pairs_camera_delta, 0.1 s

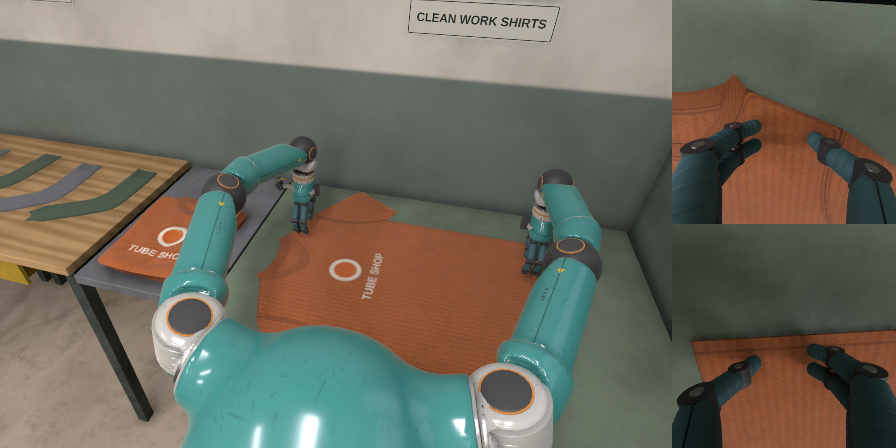R 504 97 1134, 0 81 59, -27 57 -77, 50, tips 0 -34 146, 12 33 147, -12 33 147. L -88 -5 1265, -1 80 61, 27 -58 77, 50, tips 0 34 145, 12 -33 147, -12 -33 147. Base. Camera 787, 0 -80 -60

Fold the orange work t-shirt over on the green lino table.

R: position x=+0 y=+4 z=+4 rotation rx=+0.1 ry=+0.0 rz=+0.0 grip=-1 thumb thumb_x=+0 thumb_y=+0 thumb_z=+0 index index_x=+0 index_y=+0 index_z=+0 middle middle_x=+0 middle_y=+0 middle_z=+0 | L: position x=+0 y=+4 z=+2 rotation rx=+0.0 ry=-0.2 rz=-0.2 grip=+1 thumb thumb_x=+0 thumb_y=+1 thumb_z=+1 index index_x=+0 index_y=+0 index_z=+0 middle middle_x=+0 middle_y=+0 middle_z=+0
